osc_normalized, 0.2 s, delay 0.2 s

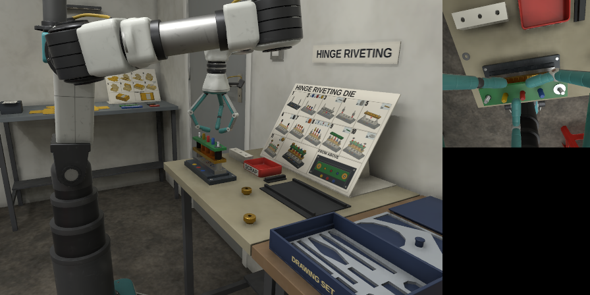R 429 -14 110, -1 4 -100, -61 -79 -3, 32, tips 0 -23 167, 19 12 168, -20 11 168. Base. Camera 28 -931 356, 40 88 -27, 91 -42 0

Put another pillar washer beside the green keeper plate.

[0.083, 0.254, -0.103, -0.004, -0.018, -0.047, 0.63, 0.000, 0.000, 0.000, 0.000, 0.000, 0.000, 0.000, 0.000, 0.000, 0.000, 0.000, 0.000]
